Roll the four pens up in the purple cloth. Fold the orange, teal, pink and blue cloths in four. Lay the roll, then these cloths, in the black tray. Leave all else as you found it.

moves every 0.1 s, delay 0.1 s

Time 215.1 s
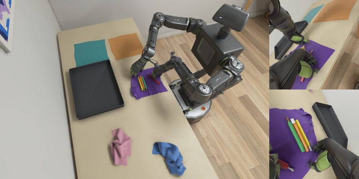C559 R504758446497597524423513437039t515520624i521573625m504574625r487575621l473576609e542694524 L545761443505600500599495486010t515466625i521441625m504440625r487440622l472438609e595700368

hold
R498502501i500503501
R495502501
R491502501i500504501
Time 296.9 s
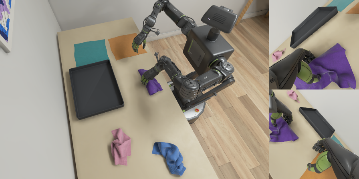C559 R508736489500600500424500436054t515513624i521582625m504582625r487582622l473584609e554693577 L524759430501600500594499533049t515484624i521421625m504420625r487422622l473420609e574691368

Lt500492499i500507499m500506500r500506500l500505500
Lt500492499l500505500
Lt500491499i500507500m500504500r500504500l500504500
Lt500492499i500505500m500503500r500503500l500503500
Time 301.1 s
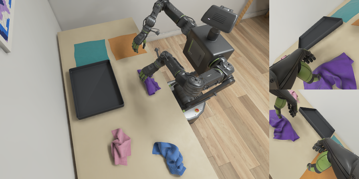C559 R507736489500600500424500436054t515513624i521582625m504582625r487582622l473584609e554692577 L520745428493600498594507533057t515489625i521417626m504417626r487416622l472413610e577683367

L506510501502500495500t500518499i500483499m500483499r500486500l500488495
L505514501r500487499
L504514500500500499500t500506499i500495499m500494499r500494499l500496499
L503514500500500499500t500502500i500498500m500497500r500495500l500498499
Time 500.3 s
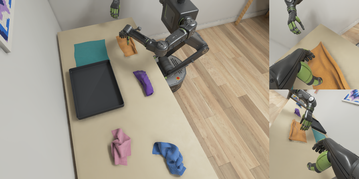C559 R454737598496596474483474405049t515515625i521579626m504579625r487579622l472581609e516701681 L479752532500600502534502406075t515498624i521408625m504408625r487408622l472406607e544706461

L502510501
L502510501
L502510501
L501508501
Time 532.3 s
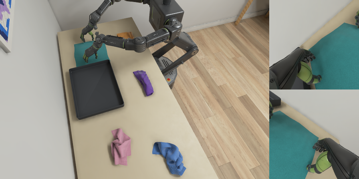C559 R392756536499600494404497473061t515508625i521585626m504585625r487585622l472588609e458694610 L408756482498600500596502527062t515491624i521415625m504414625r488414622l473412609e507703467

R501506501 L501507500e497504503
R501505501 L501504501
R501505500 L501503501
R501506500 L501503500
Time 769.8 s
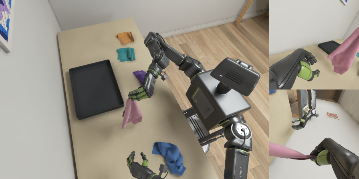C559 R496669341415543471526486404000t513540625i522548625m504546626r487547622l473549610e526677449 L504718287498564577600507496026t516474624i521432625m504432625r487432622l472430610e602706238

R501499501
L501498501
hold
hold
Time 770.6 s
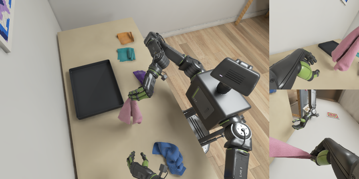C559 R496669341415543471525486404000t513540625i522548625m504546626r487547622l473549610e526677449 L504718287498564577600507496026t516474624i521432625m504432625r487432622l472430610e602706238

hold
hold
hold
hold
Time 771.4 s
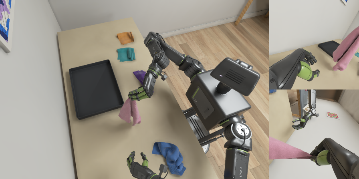C559 R496669341415543471525486404000t513540625i522548625m504546626r487547622l473549610e526677449 L504718287498564577600507496026t516474624i521432625m504432625r487432622l472430610e602706238

hold
hold
hold
hold
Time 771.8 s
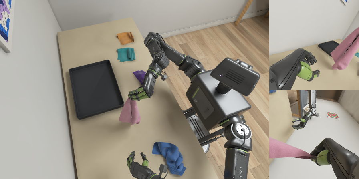C559 R496669341415543471525486404000t513540625i522548625m504546626r487547622l473549610e526677449 L504718287498564577600507496026t516474624i521432625m504432625r487432622l472430610e602706238

hold
hold
hold
hold
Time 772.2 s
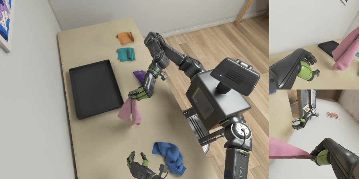C559 R496669341415543471525486404000t513540625i522548625m504546626r487547622l473549610e526677449 L504718287498564577600507496026t516474624i521432625m504432625r487432622l472430610e602706238

hold
hold
hold
hold
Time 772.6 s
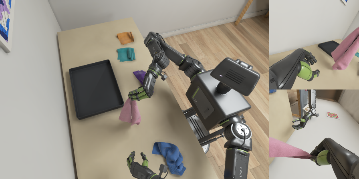C559 R496669341415543471525486404000t513540625i522548625m504546626r487547622l473549610e526677449 L504718287498564577600507496026t516474624i521432625m504432625r487432622l472430610e602706238

hold
hold
hold
hold
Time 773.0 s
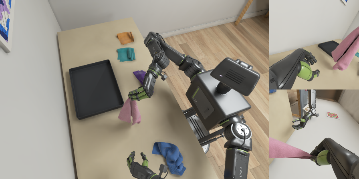C559 R496669341415543471525486404000t513540625i522548625m504546626r487547622l473549610e526677449 L504718287498564577600507496026t516474624i521432625m504432625r487432622l472430610e602706238

hold
hold
hold
hold
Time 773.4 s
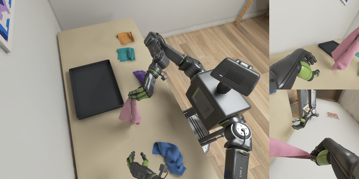C559 R496669341415543471525486404000t513540625i522548625m504546626r487547622l473549610e526677449 L504718287498564577600507496026t516474624i521432625m504432625r487432622l472430610e602706238

hold
hold
hold
hold
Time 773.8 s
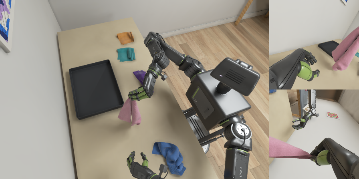C559 R496669341415543471525486404000t513540625i522548625m504546626r487547622l473549610e526677449 L504718287498564577600507496026t516474624i521432625m504432625r487432622l472430610e602706238

hold
hold
hold
hold
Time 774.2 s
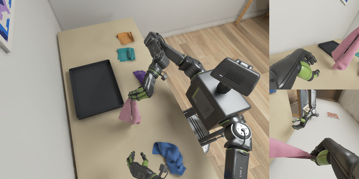C559 R496669341415543471525486404000t513540625i522548625m504546626r487547622l473549610e526677449 L504718287498564577600507496026t516474624i521432625m504432625r487432622l472430610e602706238

hold
hold
hold
hold
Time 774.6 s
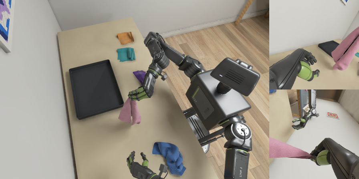C559 R496669341415543471525486404000t513540625i522548625m504546626r487547622l473549610e526677449 L504718287498564577600507496026t516474624i521432625m504432625r487432622l472430610e602706238

hold
hold
hold
hold
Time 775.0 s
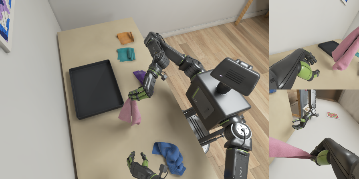C559 R496669341415543471525486404000t513540625i522548625m504546626r487547622l473549610e526677449 L504718287498564577600507496026t516474624i521432625m504432625r487432622l472430610e602706238

hold
hold
hold
hold
R503499502500497500500 L500500503500502500500
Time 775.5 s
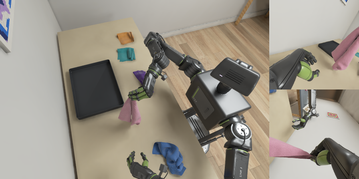C559 R496669341415543471525486404000t513540625i522548625m504546626r487547622l473549610e526677449 L504718287498564577600507496026t516474624i521432625m504432625r487432622l472430610e602706238

R506499504500494500500 L498500506500505500500
R509499506500491500500 L497501509499507500500
R511498507500489500500 L496501511499509500500
R512498508500488500500 L496502512499509500500
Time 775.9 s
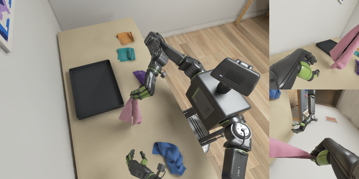C559 R499669342418544463535486407000t513540625i522548625m504546626r487547622l473549610e527679451 L503719290504565576599507488026t516474624i521432625m504432625r487432622l472430610e599706239

R512499508500487500500 L496502512499509500500e482499508
R512499507500487500500 L496502512499509501500e484498508
R511497507500487500500 L496501512499509501500
R511498507500487500500 L496502512499509500500
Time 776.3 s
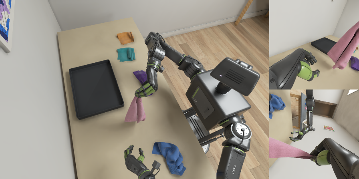C559 R504668344427544448552486416000t513540625i522547625m504547626r487547622l473549610e528683456 L502720295515566574596507474026t516474624i521432625m504432625r487432622l472430610e592706242

R511498507500487500500 L496502513499509500500
R512498507500487500500 L496502513499509500500
R512498507500488500500e500508503 L497502513499509501500
R511498506500488500500e500507503 L497502513499508501500
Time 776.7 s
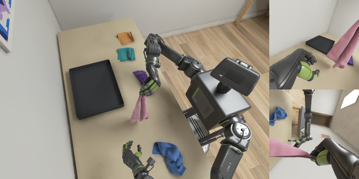C559 R509668347438543434567486427000t513540625i522547625m504547626r487547622l473549610e528688458 L500721300525567570592507461026t516474624i521432625m504432625r487432622l472430610e584707247

R511498506500487500500 L498502514499508501500
R512498506500487500500 L498502514499508501500
R511498506500487500500 L499502514498508500500
R511498505500487500500 L499502515498508500500
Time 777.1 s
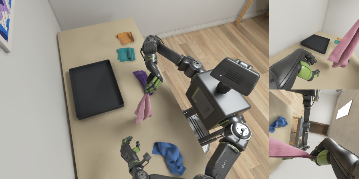C559 R515667349452543424580486441000t513540625i522547625m504547626r487547622l473549610e527692459 L499723306532568566586507450026t516474624i521432625m504432625r487432622l472430610e578707252

R511498505500487500500 L499502515499508501500
R511499506501488500500 L500502515499508501500
R511498506501488500500 L501502515499507501500
R510498504500490500500 L501502513499506501500
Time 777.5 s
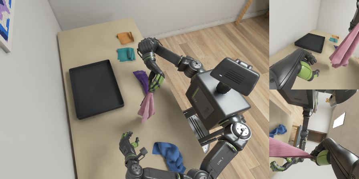C559 R520667352469543415590486460000t512539625i521547624m504547626r487547622l473549610e525695456 L499724313540570559579507439026t516474624i521432625m504432625r487432622l472430610e571707259

R507498503500493500500 L500502509499504501500
R504499501500496500500
R502499500
L502499499500500500500
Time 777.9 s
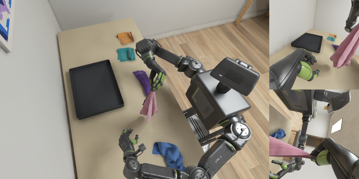C559 R522667352475543413593486466000t512539625i521547624m504547626r487547622l473549610e524696455 L499725315542571557576507436026t516474624i521432625m504432625r487432622l472430610e569707261

hold
hold
hold
hold
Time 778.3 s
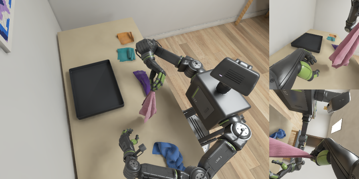C559 R522667352475543413593486466000t512539625i521547624m504547626r487547622l473549610e524696455 L499725315542571557576507436026t516474624i521432625m504432625r487432622l472430610e569707261

hold
hold
hold
hold
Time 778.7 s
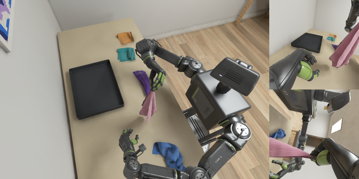C559 R522667352475543413593486466000t512539625i521547624m504547626r487547622l473549610e524696455 L499725315542571557576507436026t516474624i521432625m504432625r487432622l472430610e569707261

hold
hold
hold
hold
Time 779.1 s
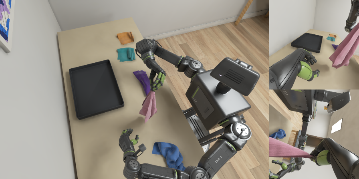C559 R522667352475543413593486466000t512539625i521547624m504547626r487547622l473549610e524696455 L499725315542571557576507436026t516474624i521432625m504432625r487432622l472430610e569707261

hold
hold
hold
hold
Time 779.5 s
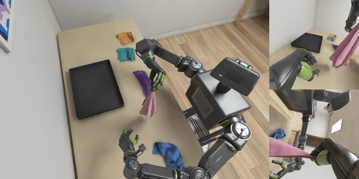C559 R522667352475543413593486466000t512539625i521547624m504547626r487547622l473549610e524696455 L499725315542571557576507436026t516474624i521432625m504432625r487432622l472430610e569707261

hold
hold
hold
hold
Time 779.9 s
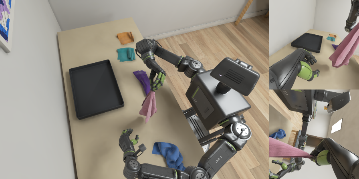C559 R522667352475543413593486466000t512539625i521547624m504547626r487547622l473549610e524696455 L499725315542571557576507436026t516474624i521432625m504432625r487432622l472430610e569707261

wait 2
L503499502
L506500505
L509501507499499501500
L511501508e509499490
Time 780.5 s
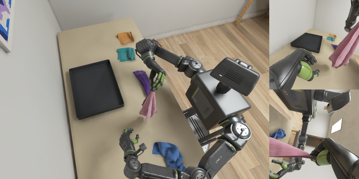C559 R522667352475543413593486466000t512539625i521547624m504547626r487547622l473549610e524696455 L500725317542571557576507436026t516474624i521432625m504432625r487432622l472430610e571708259

L513501509499499501500
L513501509499499501500
L512503509499499501500
L512502509499499501500
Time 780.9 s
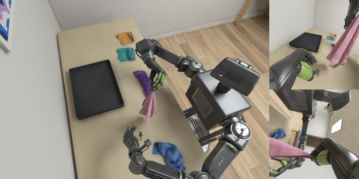C559 R522667352475543413593486466000t512539625i521547624m504547626r487547622l473549610e524696455 L504726320540572556577507437026t516474624i521432625m504432625r487432622l472430610e574708256

L512502509499499501500
L512501509499499501500
L510501508
L507500505
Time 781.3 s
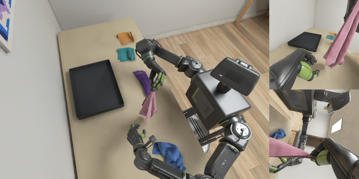C559 R522667352475543413593486466000t512539625i521547624m504547626r487547622l473549610e524696455 L509728324538574556578507438026t516474624i521432625m504432625r487432622l472430610e577709253

L504500502
hold
hold
hold
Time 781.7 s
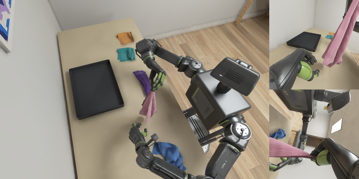C559 R522667352475543413593486466000t512539625i521547624m504547626r487547622l473549610e524696455 L511728325538574556578507438026t516474624i521432625m504432625r487432622l472430610e578709252

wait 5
L502498502498500500500
L503497504497501498500
L504496506495503496500
L504496507494504495500
L505496507494504495500
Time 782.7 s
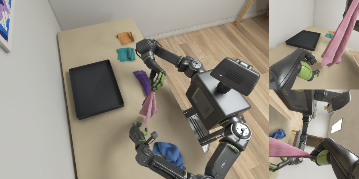C559 R522667352475543413593486466000t512539625i521547624m504547626r487547622l473549610e524696455 L512728326541575552577502436026t516474624i521432625m504432625r487432622l472430610e577707253

L506496507494504496500
L507497508495503497500
L507498509497502498500e495492505
Re501498501 L507499507
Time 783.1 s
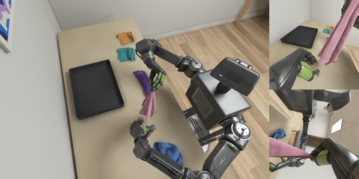C559 R522667352475543413593486466000t512539625i521547624m504547626r487547622l473549610e524696455 L514727329548576542573491432026t516474624i521432625m504432625r487432622l472430610e573703257

L507498506
L506499505500500500500
L506501505
L505501504
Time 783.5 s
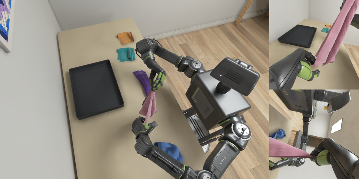C559 R522667352475543413593486466000t512539625i521547624m504547626r487547622l473549610e525696455 L517727332550577541572490432026t516474624i521432625m504432625r487432622l472430610e573701257

L504500503
hold
hold
L501499499
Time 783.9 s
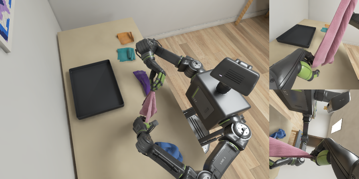C559 R522667352475543413593486466000t512539625i521547624m504547626r487547622l473549610e525696455 L518727334550576541572490432026t516474624i521432625m504432625r487432622l472430610e573702256

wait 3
L501499501t500498500i500501500r500503500l500503500
L500500501t500493498i500503499m500502499r500506500l500506500
L499500501t499496500i500505500m500505500
L499499501t499497500i500505500r500506500l500506500
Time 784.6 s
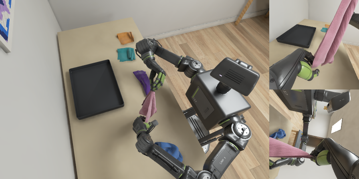C559 R522667352475543413593486466000t512539625i521547624m504547626r487547622l473549610e525696455 L518727334550576541572490432019t515469623i521435625m504434625r487437622l472435610e573702257

L500499502m500504500r500505500l500505500
L500499502t500498500i500504500m500505500
Lt500497500i500504500m500505500
Lt500497500i500504500
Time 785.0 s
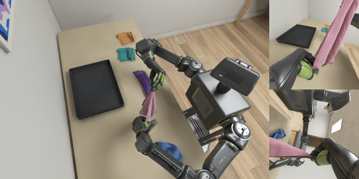C559 R522667352475543413593486466000t512539625i521547624m504547626r487547622l473549610e525696455 L517727335550576541572490432014t515468624i521439625m504439625r487441622l472440610e573702257

Lt500497500i500505500m500505500r500506500l500506500
L501499500t500496500i500505500m500505500
L500499500i500505500m500505500r500506499l501506500
Lt500496500i500505500m500505500
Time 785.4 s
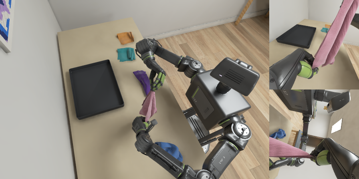C559 R522667352475543413593486466000t512539625i521547624m504547626r487547622l473549610e525696455 L517727335550576541572490432004t515464624i521445625m504445625r487447622l472445610e572702257

L501499500t500496500i500505500m500505500r500506500l500506499
Lt500496500i500505499m500505500
Lt500495500i500506498m500505500
Lt500494500
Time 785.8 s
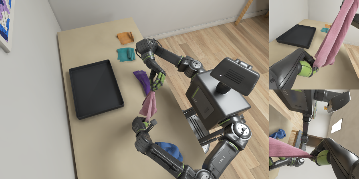C559 R522667352475543413593486466000t512539625i521547624m504547626r487547622l473549610e525696455 L517727335550576541572490432000t515462625i522449626m504450626r487452622l472451609e572702258

Lt501495499i499503499m500502499
Lt502487496i499507498m500504497
Lt502481492i498510496m500507496
Lt503479492i498512496
